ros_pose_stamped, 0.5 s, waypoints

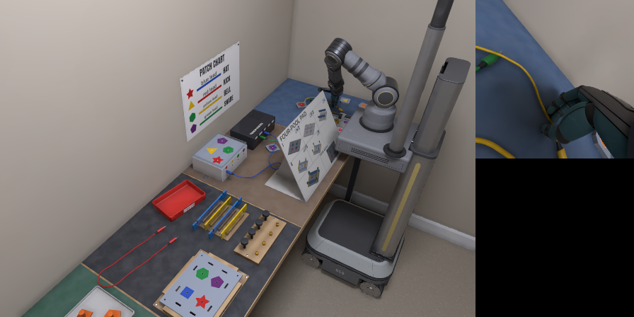R 336 -257 12, 0 0 -100, 7 -100 0, 15, tips 12 27 104, 20 57 104, 6 52 105. Base. Camera -152 1495 1093, 41 -65 -64, -85 -53 -1
pose: {position: {x: 0.3360, y: -0.2567, z: 0.0121}, orientation: {x: 0.999, y: 0.033, z: -0.001, w: 0.000}}
gripper: {position: 0.0149}
thumb: {thumb_x: 0.0122, thumb_y: 0.0270, thumb_z: 0.1042}
index: {index_x: 0.0204, index_y: 0.0569, index_z: 0.1042}
middle: {middle_x: 0.0055, middle_y: 0.0521, middle_z: 0.1052}
base: {forward: 0.0000, left: 0.0000, turn_left: 0.000}

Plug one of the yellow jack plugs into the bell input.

pose: {position: {x: 0.3053, y: -0.2712, z: 0.0825}, orientation: {x: 0.997, y: 0.052, z: 0.022, w: -0.048}}
gripper: {position: 0.0224}
thumb: {thumb_x: 0.0129, thumb_y: 0.0223, thumb_z: 0.1042}
index: {index_x: 0.0204, index_y: 0.0562, index_z: 0.1051}
middle: {middle_x: 0.0055, middle_y: 0.0560, middle_z: 0.1052}
